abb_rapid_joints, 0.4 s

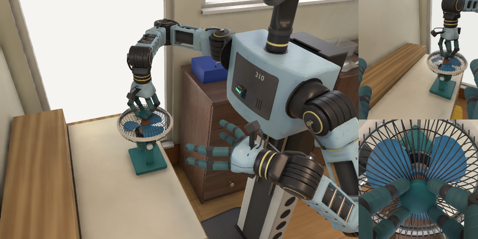R joints 78 70 -75 127 88 -96 106, 379 -251 258, -1 -1 -100, 65 -76 1, 19, tips 19 -17 130, 19 18 130, -19 18 130, -19 -18 130. L joints -12 36 30 143 -70 68 -128, 361 157 425, 39 -91 -15, -92 -39 -4, 112, tips 19 66 131, 19 -66 131, -19 -66 131, -19 66 131. Torso joints 763. Base. Camera 669 606 883, -36 -72 -59, -90 44 2
T_ROB_R: MoveAbsJ [77.7,70.3,-75.3,127.3,88.4,-95.7,106.2], vmax, fine, tool0;
T_ROB_R: g_MoveTo 18.6;
T_ROB_R: Set_thumb [19.4,-16.8,129.6];
T_ROB_R: Set_index [18.6,18.0,129.9];
T_ROB_R: Set_middle [-18.6,18.0,130.3];
T_ROB_R: Set_ring [-18.6,-17.5,130.1];
T_ROB_L: MoveAbsJ [-12.2,36.1,30.1,143.5,-70.4,68.4,-127.6], vmax, fine, tool0;
T_ROB_L: g_MoveTo 111.7;
T_ROB_L: Set_thumb [18.6,66.1,131.0];
T_ROB_L: Set_index [18.6,-66.1,131.0];
T_ROB_L: Set_middle [-18.6,-66.1,131.0];
T_ROB_L: Set_ring [-18.6,66.2,131.0];
Set_torso [762.9];
Set_base [0.0,0.0,0.0];

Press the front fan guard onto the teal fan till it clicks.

T_ROB_R: MoveAbsJ [76.8,70.3,-75.9,127.2,87.3,-94.7,106.0], vmax, fine, tool0;
T_ROB_R: g_MoveTo 3.8;
T_ROB_R: Set_thumb [17.8,4.5,119.8];
T_ROB_R: Set_index [20.6,-15.9,109.1];
T_ROB_R: Set_middle [-16.6,-17.0,109.8];
T_ROB_R: Set_ring [-16.6,17.4,108.7];
T_ROB_L: MoveAbsJ [-12.1,36.2,29.9,143.4,-70.4,68.3,-127.6], vmax, fine, tool0;
